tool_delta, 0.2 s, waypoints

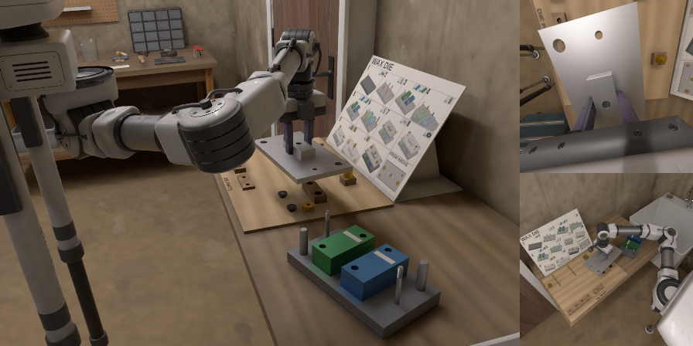R 71 369 901, 0 100 0, 92 0 39, 36. Base. Camera 519, -2 43 90, 100 5 0

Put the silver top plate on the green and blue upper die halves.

R441494496499499496465 B500500500
